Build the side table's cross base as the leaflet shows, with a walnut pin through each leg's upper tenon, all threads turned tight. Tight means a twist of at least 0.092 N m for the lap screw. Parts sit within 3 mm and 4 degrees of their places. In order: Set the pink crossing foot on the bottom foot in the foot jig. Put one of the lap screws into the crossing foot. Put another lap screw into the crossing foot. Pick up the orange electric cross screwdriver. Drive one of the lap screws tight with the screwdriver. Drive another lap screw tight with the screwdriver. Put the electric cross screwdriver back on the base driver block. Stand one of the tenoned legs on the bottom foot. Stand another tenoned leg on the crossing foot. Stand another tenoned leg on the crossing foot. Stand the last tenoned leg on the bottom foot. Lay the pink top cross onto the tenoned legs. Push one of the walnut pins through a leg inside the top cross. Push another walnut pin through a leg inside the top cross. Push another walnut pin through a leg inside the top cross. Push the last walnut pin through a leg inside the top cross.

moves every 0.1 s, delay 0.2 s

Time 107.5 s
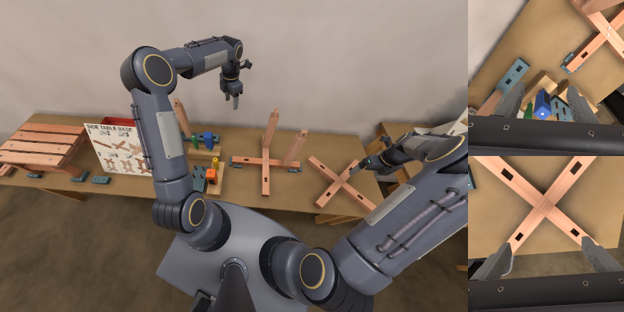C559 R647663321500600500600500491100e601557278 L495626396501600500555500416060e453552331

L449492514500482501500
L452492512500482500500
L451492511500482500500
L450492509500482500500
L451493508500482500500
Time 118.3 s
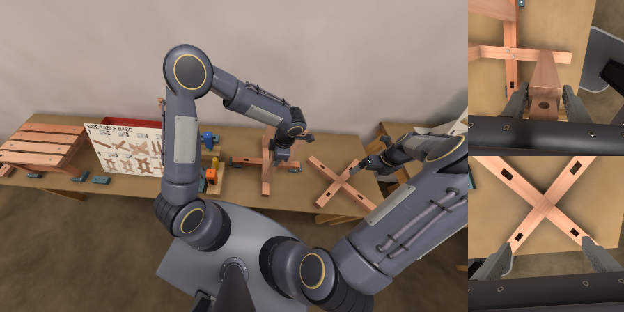C559 R647663321500600500600500491100e601557278 L544646331500600500489500401060e476549327

hold
L498500499
hold
hold
hold
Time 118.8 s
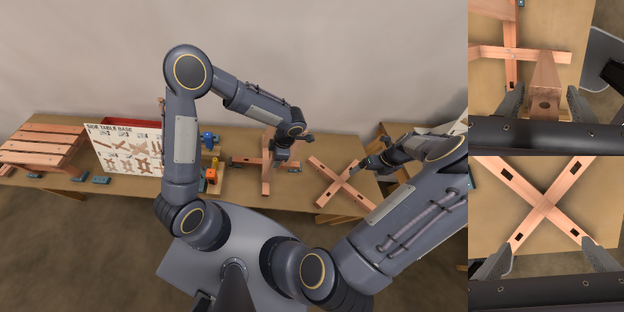C559 R647663321500600500600500491100e601557278 L544646331500600500489500401060e476549327

L499490500
L499479500
L498467500500499500500
L495460501
L485459506500496500500
L474462512500493500500
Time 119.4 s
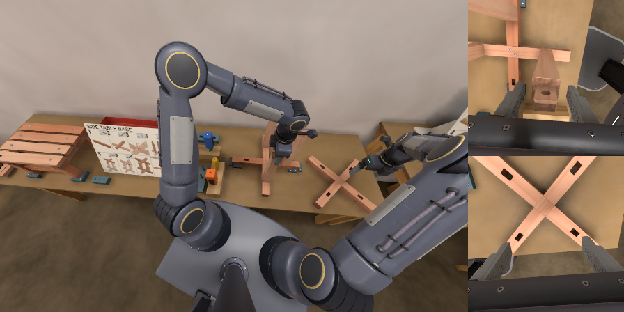C559 R647663321500600500600500491100e601557278 L544638331500600500489500401060e473546325

L465468518500491500500
L458476521500489500500
L454484523500487500500
L453490524500487500500
L453495525500486500500
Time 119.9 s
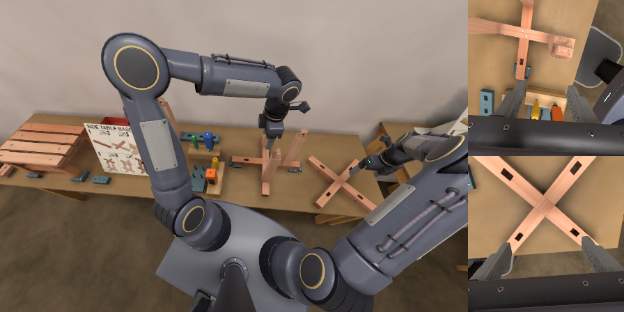C559 R647663321500600500600500491100e601557278 L530619339501600500503500400060e457539315

L452497526500486501500
L452499526500486501500
L452500526500485500500
L453502526500485500500
L453503527500485500500
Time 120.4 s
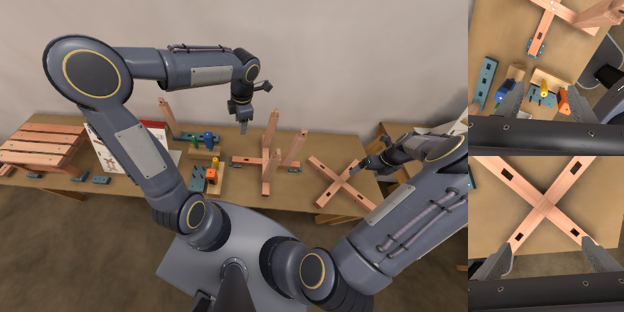C559 R647663321500600500600500491100e601557278 L504617353500600500529500404060e445536306

L455503527500485500500
L454503529500483501500
L455503530500482501500
L456502530500482500500e493507512
L455500530501482500500e492508513
